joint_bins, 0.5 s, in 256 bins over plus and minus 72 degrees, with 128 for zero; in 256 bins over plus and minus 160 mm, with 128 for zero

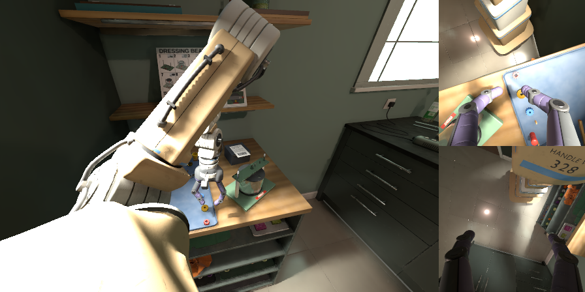R joints 170 19 -118 103 -84 72 68, 255 -203 426, 0 0 -100, 0 100 0, 126, tips 0 -74 146, 0 74 147. L joints 134 6 127 133 36 18 110, 216 426 111, -8 -12 -99, -84 54 0, 32, tips 0 24 146, 0 -24 146. Torso joints 534. Base. Head 61 31. Camera 61 79 567, 42 75 -52, 87 -49 0

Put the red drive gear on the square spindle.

128 128 128 128 128 128 128 255 128 128 128 128 128 128 111 141 138 128 127 105 139 65 128 128 128 128 128 128 128 128 128 128 128 128
